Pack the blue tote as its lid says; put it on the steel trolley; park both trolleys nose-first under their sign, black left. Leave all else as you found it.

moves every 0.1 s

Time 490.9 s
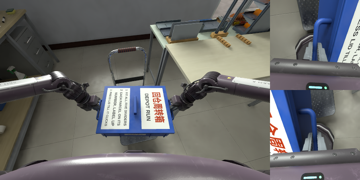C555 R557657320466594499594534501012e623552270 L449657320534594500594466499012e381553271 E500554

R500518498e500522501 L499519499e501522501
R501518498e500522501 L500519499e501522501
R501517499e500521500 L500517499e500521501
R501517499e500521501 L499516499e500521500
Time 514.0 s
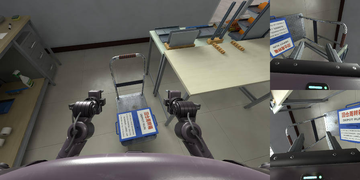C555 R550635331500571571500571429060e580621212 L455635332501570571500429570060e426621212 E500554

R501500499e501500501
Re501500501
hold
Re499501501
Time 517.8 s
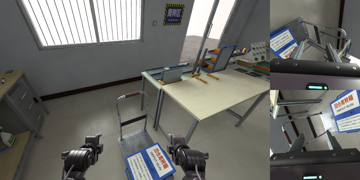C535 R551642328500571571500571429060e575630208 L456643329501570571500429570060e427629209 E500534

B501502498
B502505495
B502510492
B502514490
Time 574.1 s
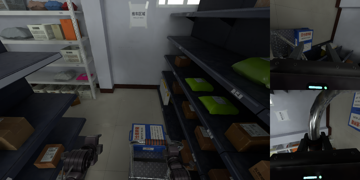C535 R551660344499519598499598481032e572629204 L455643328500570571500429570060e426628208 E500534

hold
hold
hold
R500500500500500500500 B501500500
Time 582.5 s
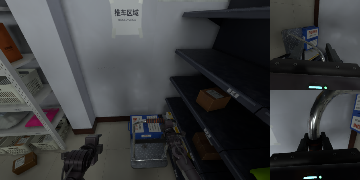C535 R556660387495516599500599484032e571632245 L455642328500570571500429570060e426629208 E500534

R503501508
hold
R501501498498500500500
R501501498
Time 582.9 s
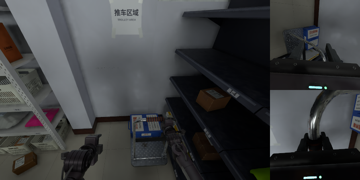C535 R556660389495516599500599484032e571632247 L455642328500570571500429570060e426629208 E500534

hold
R501501499499500500528
hold
hold
hold
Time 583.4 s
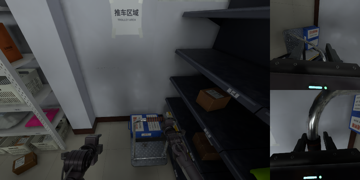C535 R557661389495517598501598483051e571632247 L455642328500570571500429570060e426629208 E500534

hold
hold
R500498497
R500496487
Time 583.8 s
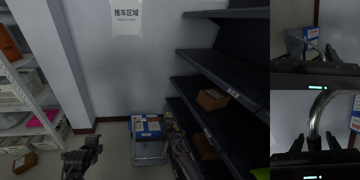C535 R557660389495517598501598483060e571632246 L455642328500570571500429570060e426629208 E500534

R501494475e502504476
R502490462e505504463
R501487453499500500500e508502455
R499488453494500500500
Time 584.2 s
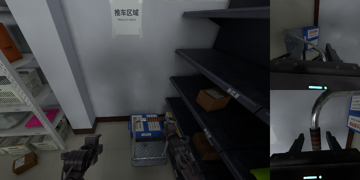C535 R557657373495519598501598481060e573633231 L455642328500570571500429570060e426628208 E500534

R496488458488501500500
R494487459484502499500
R493486457483502499500
R492486455482501500500
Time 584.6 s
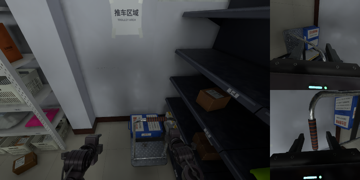C535 R555651354497540592501592460060e576631216 L455642328500570571500429570060e426629208 E500534

R492486455482501500500e498495479
R492485455482502499500
R492486456482502499500
R493488464485501500500
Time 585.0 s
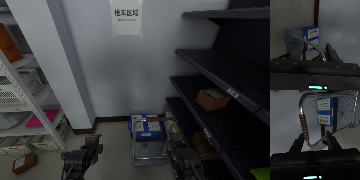C535 R551645335499563578500578437060e577629208 L455643328500570571500429570060e426629209 E500534

R495492473489501500500
R498496485494501500500
hold
R500499500499500500500
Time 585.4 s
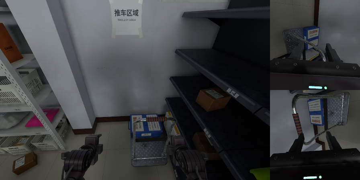C535 R550643328500570571499571430060e581628208 L455643328500570571500429570060e426629209 E500534

hold
hold
R500500499e499501501
Re493502499
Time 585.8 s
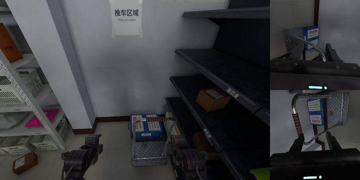C535 R550643328500571570499570429060e581628209 L455642328500570571500429570060e426629209 E500534

Re484504497
Re483504497
Re491502499
Re497500501
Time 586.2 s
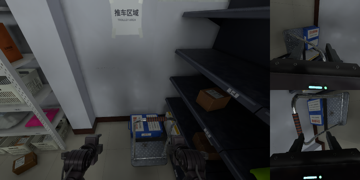C535 R550643328500571570499570429060e575629208 L455642328500570571500429570060e426629209 E500534

hold
hold
hold
B497500500
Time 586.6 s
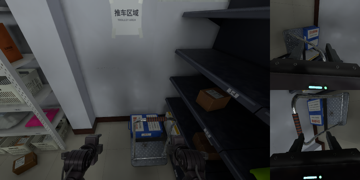C535 R550643328500571570499570429060e575630208 L455643328500570571500429570060e426629208 E500534

B493500500
B488500500
B482500501
B477499501
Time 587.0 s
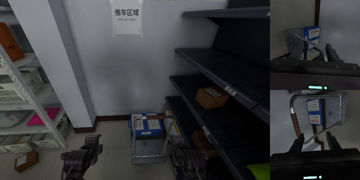C535 R550643327500571570499570429060e575629208 L455643328500571571500429571060e426628209 E500534

B472499500
B468499500
B463500501
B459500501
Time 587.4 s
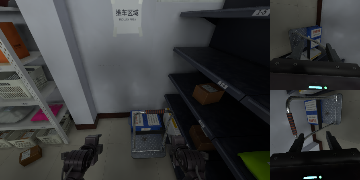C535 R550643327500571570499570429060e575629209 L455643328500571571500429571060e425628210 E500534

B455499501
B451499501
B447499501
B443499501
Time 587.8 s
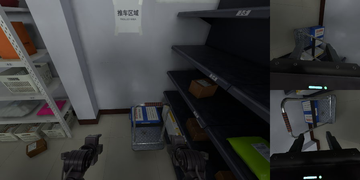C535 R550643327500571570499570429060e575629210 L455643328500570571500429570060e425629211 E500534

B440499502
B437499502
B435498501
B433498501
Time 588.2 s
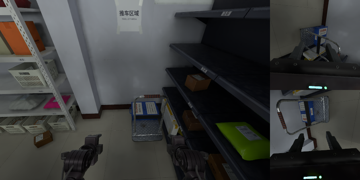C535 R550643328500571570499570429060e575629211 L455643328500570571500429570060e426629212 E500534

B431499501
B430499501
B429499502
B428499502
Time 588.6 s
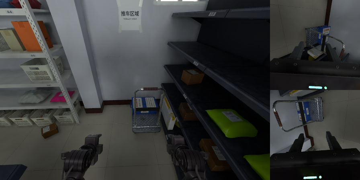C535 R550643328500571570499570429060e575629211 L455643328500570571500429570060e426629213 E500534

B427498502
B427498501
B427499501
B428499501
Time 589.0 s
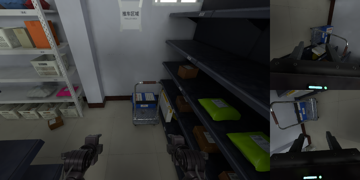C535 R550643328500571570499570429060e575630212 L455642328500570571500429570060e425629213 E500534

B430498502
B431498502
B433499501
B436499501
